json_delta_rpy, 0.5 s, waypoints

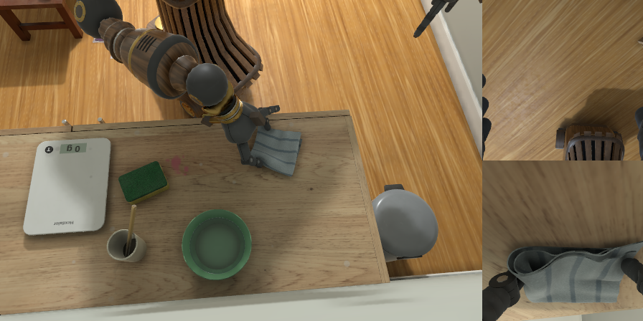R 592 -439 18, 46 21 -86, -45 89 -2, 82, tips 0 -40 146, 23 101 130, 0 60 147, -23 102 129. L 699 237 -9, 0 0 -100, 0 -100 0, 126, tips 0 76 145, 23 -74 147, 0 -74 147, -23 -74 147. Camera 752 -718 713, -23 30 -93, 76 65 2

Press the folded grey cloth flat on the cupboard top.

{"right": {"position": {"x": 0.2, "y": -0.2, "z": -2.1}, "rotation": {"roll": -0.4, "pitch": 0.0, "yaw": 0.0}, "grip": 0.85, "thumb": {"thumb_x": 0.0, "thumb_y": -24.5, "thumb_z": -0.8}, "index": {"index_x": 0.0, "index_y": 1.9, "index_z": -1.9}, "middle": {"middle_x": 0.0, "middle_y": 0.4, "middle_z": 0.2}, "ring": {"ring_x": 0.0, "ring_y": -0.1, "ring_z": 0.1}}, "left": {"position": {"x": 0.3, "y": -0.3, "z": -0.3}}}
